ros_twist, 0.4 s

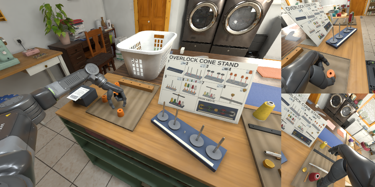R 469 -314 1115, 0 0 -100, 100 0 0, 96, tips 15 -12 123, 21 106 124, 4 106 125, -13 107 122, -28 104 102. L 480 359 878, -36 -30 -88, -64 77 0, 25, tips 15 -19 124, 16 -75 125, 6 -43 74, -10 -40 66, -21 -39 60. Base. Head 25 35. Camera 118 38 1337, 69 35 -63, 43 -90 -4

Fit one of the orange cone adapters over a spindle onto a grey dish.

right_twist: {linear: {x: 0.000, y: 0.000, z: 0.000}, angular: {x: 0.00, y: 0.00, z: 0.00}}
right_gripper: {position: 0.096}
right_thumb: {thumb_x: 0.000, thumb_y: 0.000, thumb_z: 0.000}
right_index: {index_x: 0.000, index_y: 0.000, index_z: 0.000}
right_middle: {middle_x: 0.000, middle_y: 0.000, middle_z: 0.000}
right_ring: {ring_x: 0.000, ring_y: 0.000, ring_z: 0.000}
right_little: {little_x: 0.000, little_y: 0.000, little_z: 0.000}
left_twist: {linear: {x: 0.001, y: -0.003, z: -0.079}, angular: {x: 0.00, y: 0.00, z: 0.00}}
left_gripper: {position: 0.025}
left_thumb: {thumb_x: 0.000, thumb_y: 0.000, thumb_z: 0.000}
left_index: {index_x: 0.000, index_y: 0.000, index_z: 0.000}
left_middle: {middle_x: 0.000, middle_y: 0.000, middle_z: 0.000}
left_ring: {ring_x: 0.000, ring_y: 0.000, ring_z: 0.000}
left_little: {little_x: 0.000, little_y: 0.000, little_z: 0.000}
cmd_vel: {linear: {x: 0.000, y: 0.000}, angular: {z: 0.000}}
head: {pan: 0.00, tilt: 0.00}
